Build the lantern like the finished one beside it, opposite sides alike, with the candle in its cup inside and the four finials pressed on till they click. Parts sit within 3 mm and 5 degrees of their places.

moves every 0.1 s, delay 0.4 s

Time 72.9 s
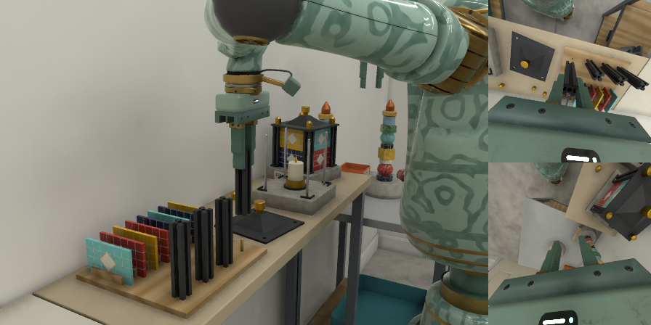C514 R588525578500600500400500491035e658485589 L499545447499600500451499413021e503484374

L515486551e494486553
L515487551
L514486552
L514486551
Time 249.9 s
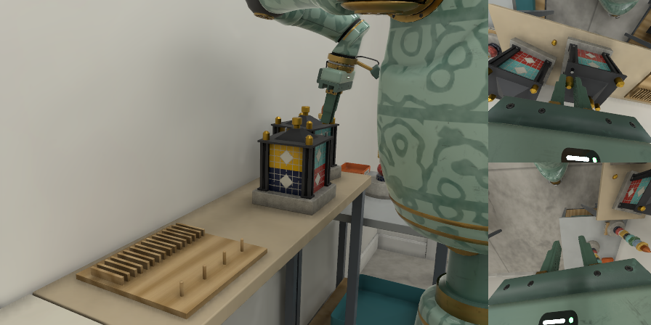C514 R623501546500600500405500533035e690465527 L549540528482598510451500413016e510472471

L500505498
L500505498
L501506499
L501506499
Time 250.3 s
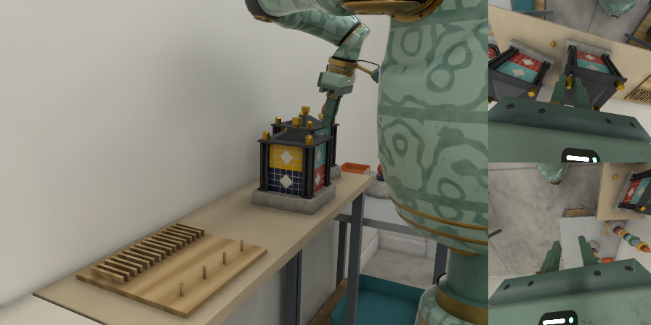C514 R623501546500600500405500533035e690465527 L549543528482598510451500413016e510473471

L500505499
L500505499
L500504500
L500502500
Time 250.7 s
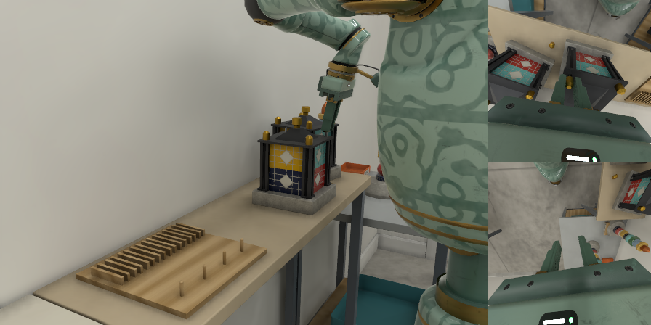C514 R623501546500600500405500533035e690465527 L549545527482598510451500413016e510475471

hold
hold
L500503499
L500507499
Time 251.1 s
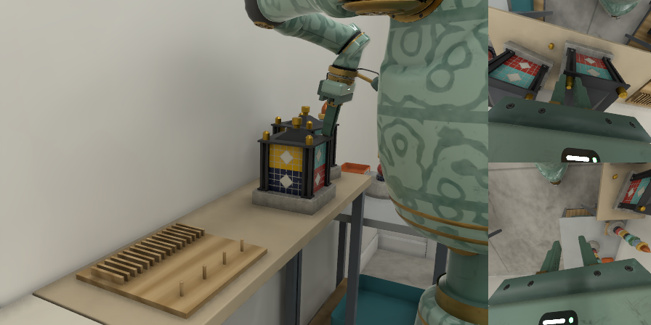C514 R623501546500600500405500533035e690465527 L549547527482598510451500413016e511476471

L500509500
L500512499
L500512499
hold
hold
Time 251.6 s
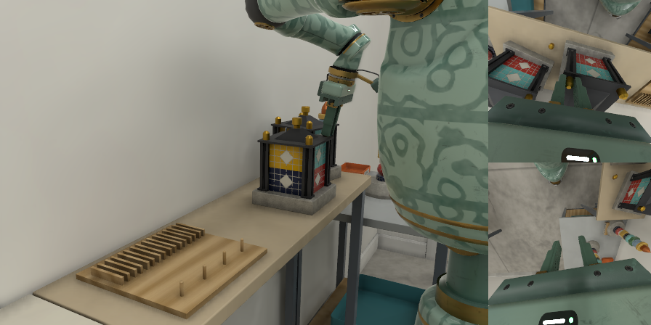C514 R623501546500600500405499533035e690465527 L549548527481598511451500413016e511476471

hold
L499507499
L499503500
L499500500
L499498500
hold
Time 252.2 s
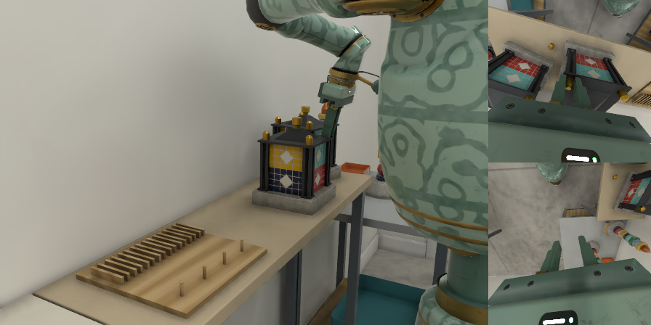C514 R623501546500600500405499533035e690465527 L549548527481597511451500413016e511477471

hold
hold
hold
hold
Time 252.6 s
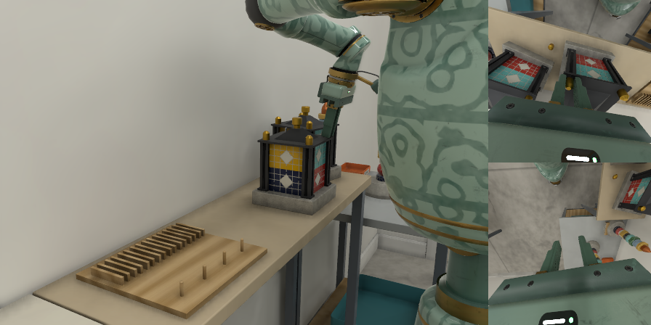C514 R623501546500600500405500533035e690465527 L549548527482598510451500413016e511477471

L500500499
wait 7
L500500499500500500518
hold
hold
hold
R499501500500500500540 L500498500
R494507499500498500540 L499490500
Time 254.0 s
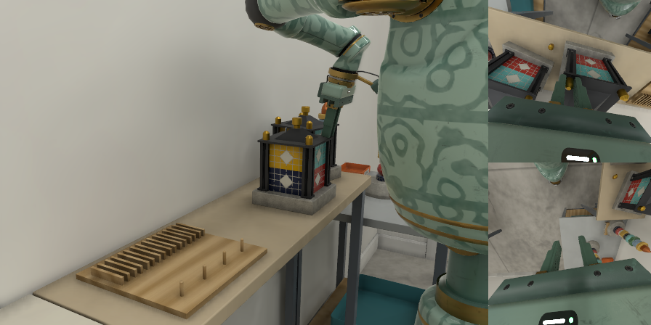C514 R623501546500600500405500533035e690465527 L549548527482598511451500413018e511477471

R488516499500496500540 L499481500500499500500
R479527499500494500515 L497471498
R472536499500492500500 L492466493499498499500
R466542499500491500500 L480469484499495498500
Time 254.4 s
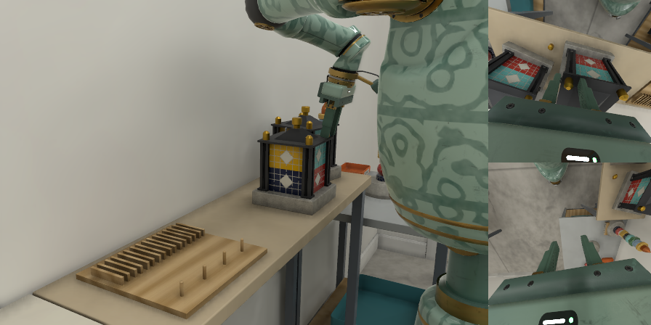C514 R623501546500600500405499532058e690465527 L549548527482598510451500413034e511477471

R464545499500490500500 L470477475499492498500
R463546498501490500500 L463487469499490497500
R463547498501490501500 L460493465499489497500e457500469
R464546498500490501500 L459497464499489497500e458502465
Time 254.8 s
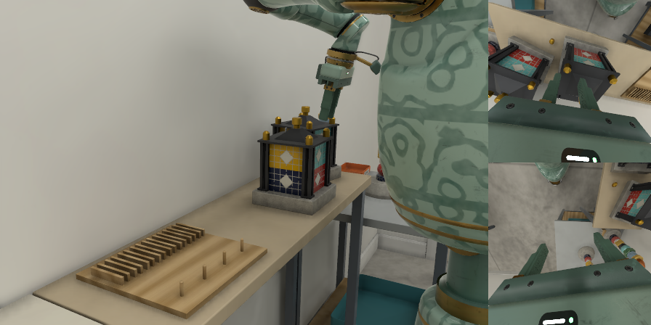C514 R614514546500600500403500523088e685468531 L547536525482598510453500412034e508469470

R464546498500490501500 L459497464499489497500e461500462
R464546499501490500500 L459497465498489497500e464500460
R464547499501490500500 L458497464498489497500
R464547499500489500500 L458497464498489496500
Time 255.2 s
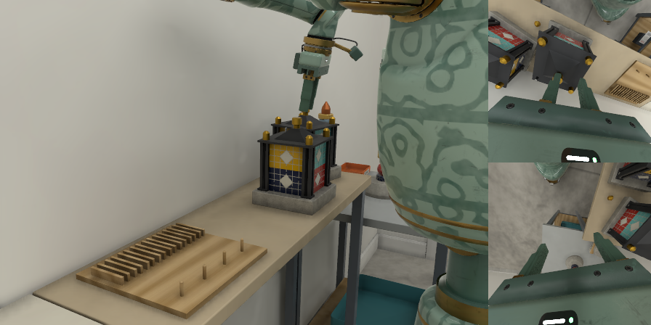C514 R599533545500600500400500509088e672476537 L532530512485599507466502406034e492465459

R464545499500490501500 L459496465499489497500
R464546498501490501500 L459497464499488497500
R465544499501490501500 L459496465499488497500
R468542499501491501500 L459496465499489497500
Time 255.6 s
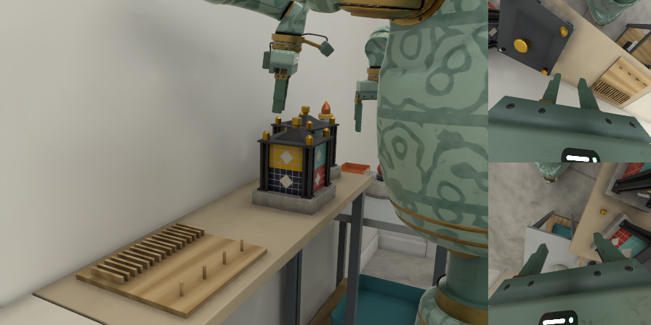C514 R584553544501600500400501494088e657486540 L515529498489599504481502402034e477465442

R474537500501492501500 L459496465499489497500
R485527500 L460496465499489497500
R494516500500498500500 L461496466499490497500
R499507501 L465497470499491497500
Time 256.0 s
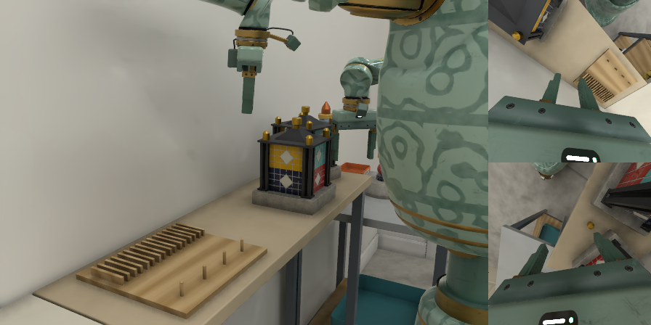C514 R569572544501600499402500480088e640496539 L498527483493600502498502400034e467466422

L470497475499492498500
L480498483499494499500
L489499490499497500500
L496499496499499500500
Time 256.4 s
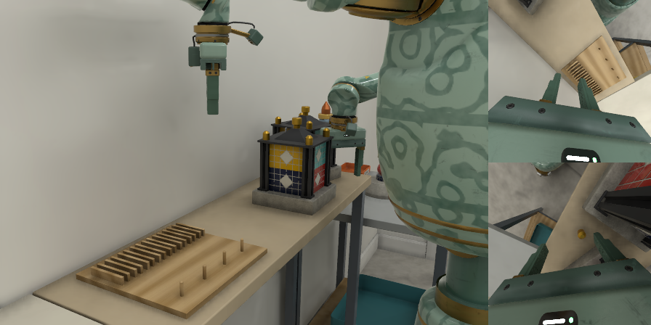C514 R563582543501600499403500474088e631502536 L481526469498600501512501401034e464467401

hold
hold
hold
hold
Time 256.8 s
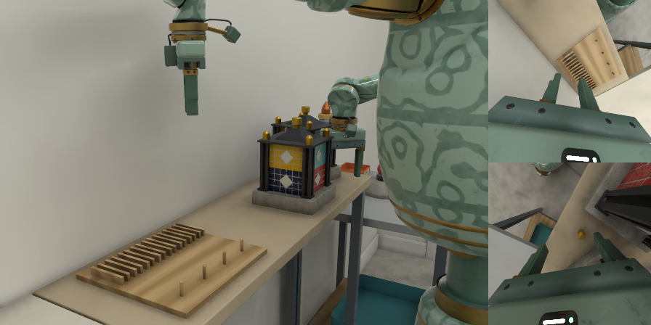C514 R563582544500600500403500474088e631503536 L474525462500600500520500402034e464468391

R501504499
R501509499
R500514499
R500515500
R500514500
R500510500
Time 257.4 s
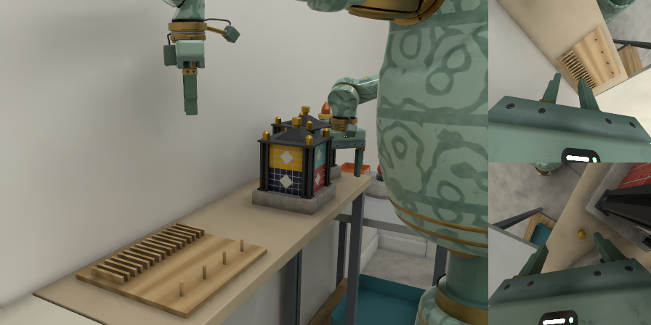C514 R563583544500600500403500474088e631503535 L474525462500600500520500402034e464467391

R501506499
R501502499
hold
hold
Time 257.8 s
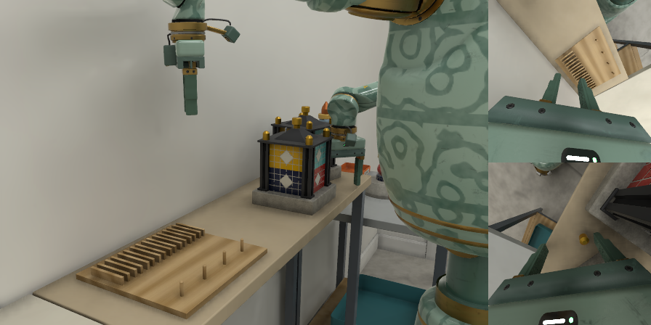C514 R563589544500600499403500474088e629506534 L474525462500600500520500402034e464467391

hold
R500499500500500500460
R500499500500500500460
R500500500500500500460
R500500500500500500460
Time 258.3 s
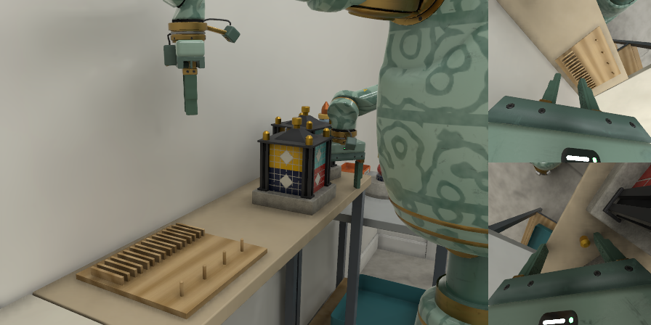C514 R564590544500600500403500474088e629507533 L474525462500600500520500402034e464467391

R500500499500500500473
hold
R500498500
R501492500
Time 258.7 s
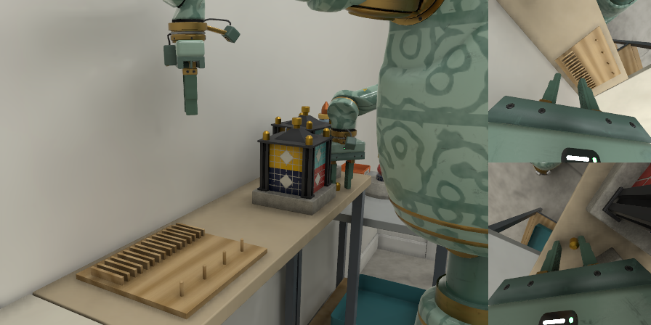C514 R563590544500600500403500474027e629507533 L474525462500600500520500402034e464467391

R501485500
R501474499
R500464500
R499459500500500500500e506480507
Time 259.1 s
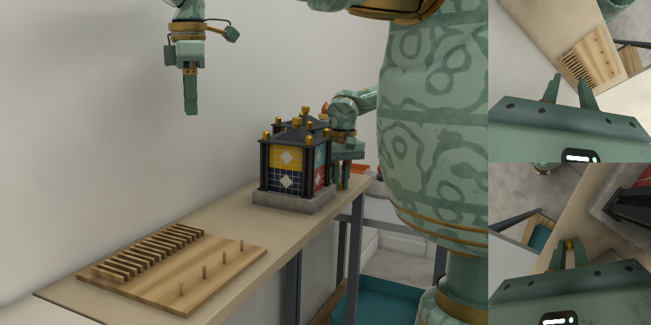C514 R563590544500600500403500474016e629507533 L474525462500600500520500402034e464467391

R498457500
R493458499
R488459498
R479460498
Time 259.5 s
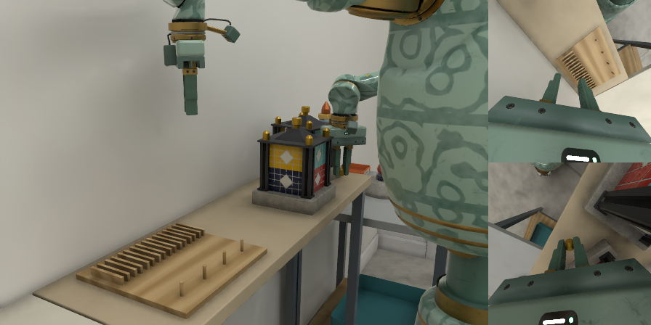C514 R564578544500600500403500474016e631501536 L474525462500600500520500402034e464467391

R472463497
R463468496
R457472496
R454476496
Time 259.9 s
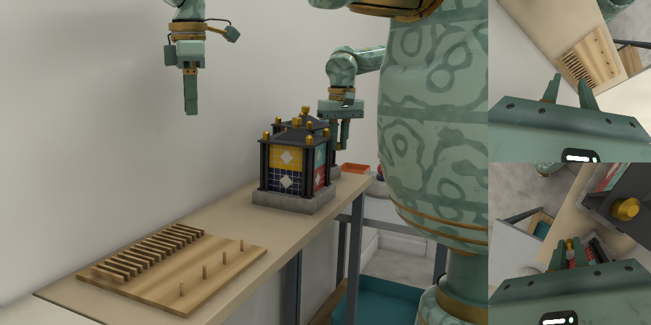C514 R560560543500600500403500474016e631492539 L474525462500600500520500402034e464467391

R454478496
R458481496
R465485496
R478494498501500501500
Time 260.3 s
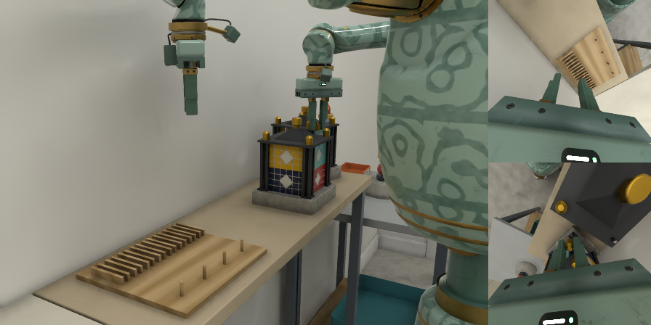C514 R544548542501600500403501474016e617484537 L474525462500600500520500402034e464467391

R489502499
R497504500
hold
hold
